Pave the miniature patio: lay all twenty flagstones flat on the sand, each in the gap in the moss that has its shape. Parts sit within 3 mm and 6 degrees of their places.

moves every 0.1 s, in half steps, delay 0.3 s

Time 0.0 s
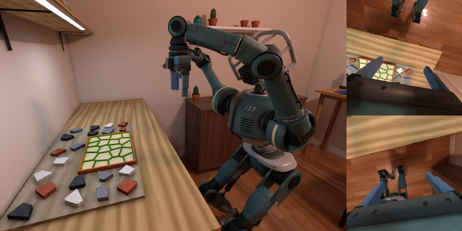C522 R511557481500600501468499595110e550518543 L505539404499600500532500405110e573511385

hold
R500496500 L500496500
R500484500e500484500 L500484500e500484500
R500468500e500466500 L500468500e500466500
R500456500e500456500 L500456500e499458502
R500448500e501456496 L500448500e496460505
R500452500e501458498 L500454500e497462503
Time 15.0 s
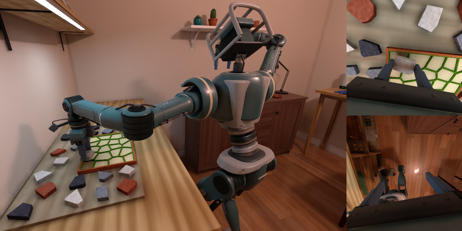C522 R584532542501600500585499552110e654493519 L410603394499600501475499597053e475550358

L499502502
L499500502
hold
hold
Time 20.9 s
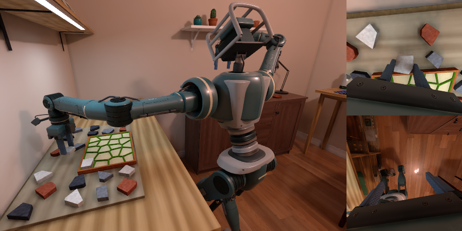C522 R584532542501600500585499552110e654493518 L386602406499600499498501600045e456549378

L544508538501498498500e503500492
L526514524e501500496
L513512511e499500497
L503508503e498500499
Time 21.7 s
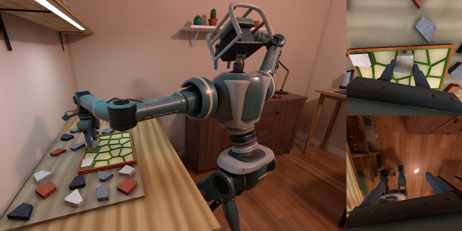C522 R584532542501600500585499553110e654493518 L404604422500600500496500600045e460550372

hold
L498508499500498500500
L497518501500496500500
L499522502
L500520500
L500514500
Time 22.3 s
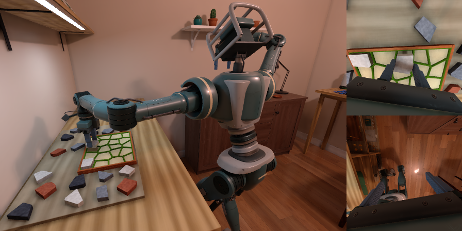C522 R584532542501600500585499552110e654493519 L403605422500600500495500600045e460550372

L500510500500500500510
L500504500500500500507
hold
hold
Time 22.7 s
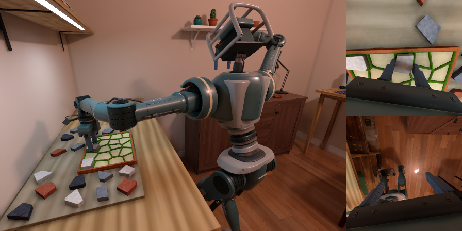C522 R584532542501600500585499552110e654493519 L403609422500600500494500600045e460550373

hold
hold
L500486500
L497472501
L489466502500502500500
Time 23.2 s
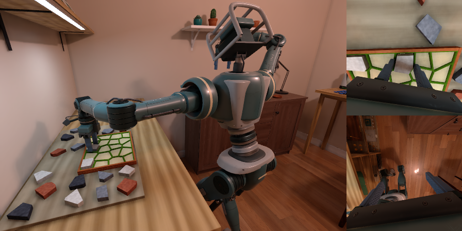C522 R584532542501600500585499552110e654493519 L403610422500600500494500600052e460550373

L474470508500504500511
L451482515500506500500
L432496521500508500500
L422510524500508500500
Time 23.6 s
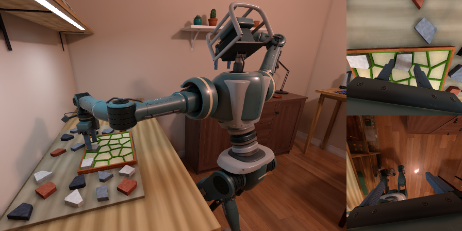C522 R584532542501600500585499552110e654493519 L402605422500600500495500600052e459549373

L424520525499508502500
L441524518499506502500
L464522511499504502500
L484516505
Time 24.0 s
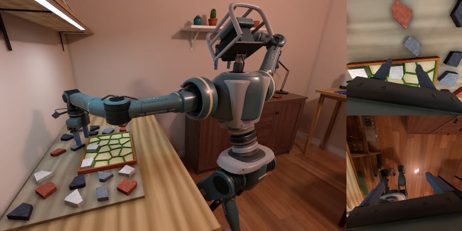C522 R584532542501600500585499552110e654493519 L389604426500600500500500600063e452550386

L494510500
hold
hold
hold
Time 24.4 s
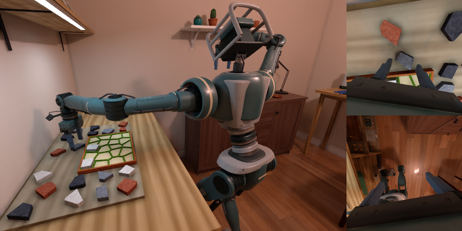C522 R584532542501600500585499552110e654493519 L380608429500600500503500600063e448551396

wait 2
L502508501
L502518501499502497500
L501520498
L500518500
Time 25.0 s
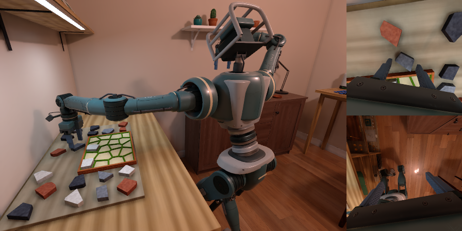C522 R584532542501600500585499552110e654493519 L380609429500600500503500600063e448551396

L500512500
hold
hold
L500498500500500500492
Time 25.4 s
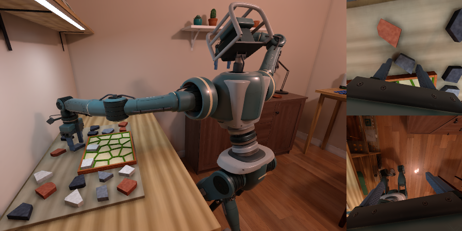C522 R584532542501600500585499552110e654493519 L380612429501600499504501600063e448552397

hold
L500500500
L500500500500500500492
hold
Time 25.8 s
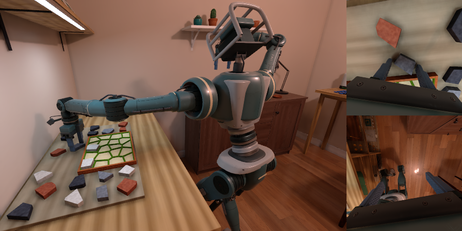C522 R584532542501600500585499552110e654493519 L380613429501600499504501600061e447552397

hold
L500498500
L500484500500500500492
L503468499
L513458494499496502500
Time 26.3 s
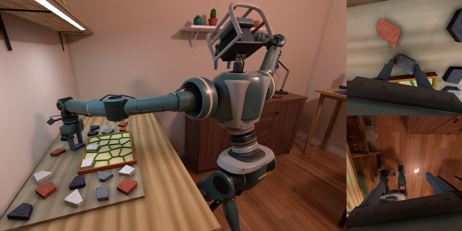C522 R584532542501600500585499552110e654493519 L380613429501600499504501600053e447552397

L529456489500490500500
L555466481500482500500
L580480470500474500500
L596490465501470498500
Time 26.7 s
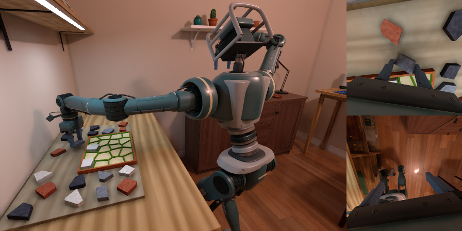C522 R584532542501600500585499552110e654493519 L381607428500600499503501600053e448551395

Re500500500 L603496464501468498500e558502412
L603502464501468498500e561508420
L603504464501468498500e565506427
L603502464501466498500e569502433
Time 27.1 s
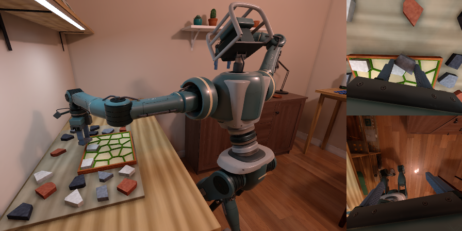C522 R584532542501600500585499552110e654493519 L397602423499600499485501599053e457549377

L603500464501466498500e574502439
L605500464501466498500e579504442
L603500465501468498500e581504449
L598502466501470498500e583506456
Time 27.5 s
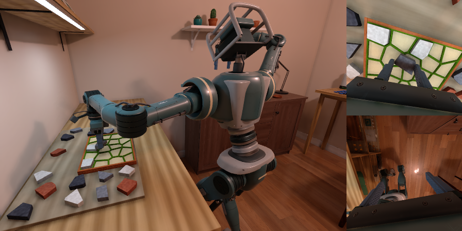C522 R584532542501600500585499552110e654493519 L419602415499600499461500592053e471550360

L589502467501472498500
L567508477501478498500
L541514486501486498500
L517512493
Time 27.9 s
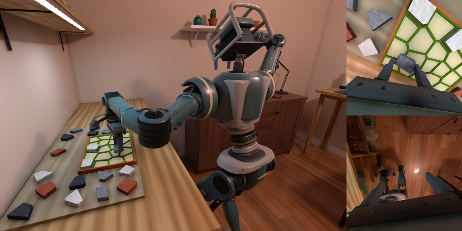C522 R584532542501600500585499552110e654492519 L441602407498600500440499580053e489551349

L505508498
hold
hold
hold
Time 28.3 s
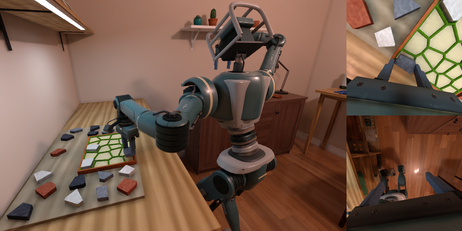C522 R584532542501600500585499552110e654492519 L451604403499600500431499573053e499551345

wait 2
L497508501
L497516503
L497520503
L500520500
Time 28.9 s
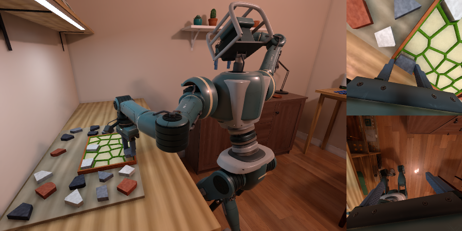C522 R584532542501600500585499552110e654492519 L451604403499600500431500573053e499551345

L500514500
L500510500500498500510
L500504500500498500507
L500502500500500500500
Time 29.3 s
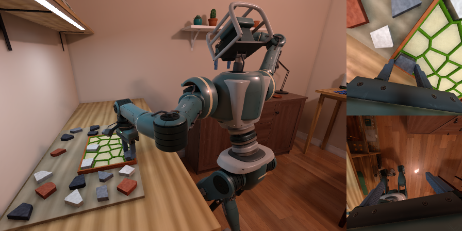C522 R584532542501600500585499552110e654492519 L451609404499600500431500573053e498551345

Le500506500
hold
hold
hold
